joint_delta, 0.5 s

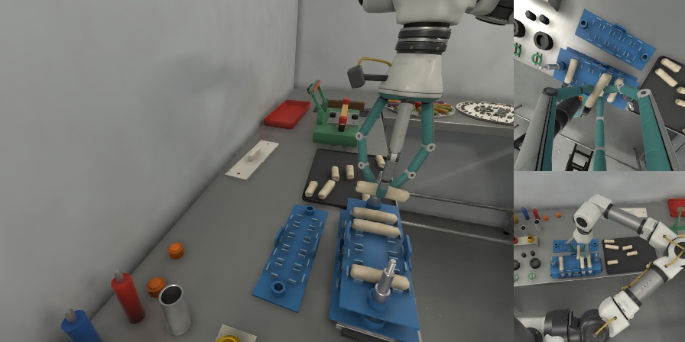R joints 123 56 -106 115 -71 82 -30, 445 -147 163, 1 15 -99, -4 -99 -15, 20, tips 0 -18 199, 12 9 198, -12 9 198. Torso joints 259. Base. Camera 488 263 414, 35 -78 -52, -92 -40 -2

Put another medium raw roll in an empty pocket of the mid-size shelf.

R431475487523447440473486t500504499i497497499m503497499 B500500500
